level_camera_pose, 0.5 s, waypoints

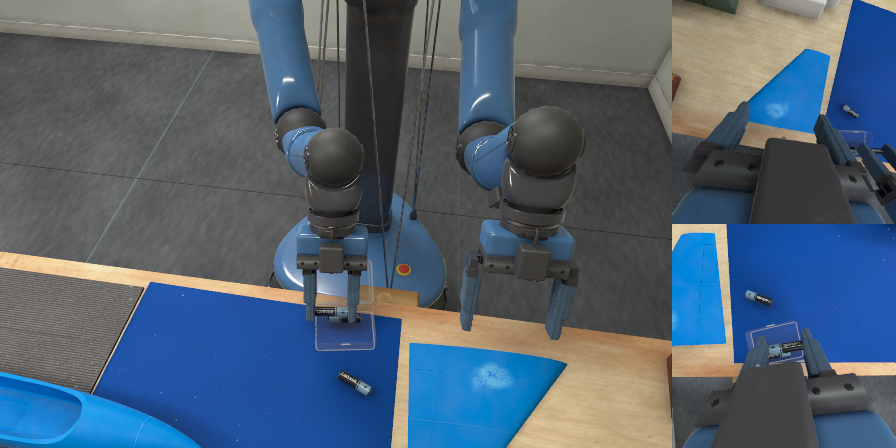R -5 640 408, -2 87 -48, -100 0 3, 49. L 214 556 338, -5 88 -46, -99 0 11, 94. Camera 702, 0 74 67, 100 0 0
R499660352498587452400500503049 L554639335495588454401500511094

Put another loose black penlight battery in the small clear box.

R504661351502587451400500497035
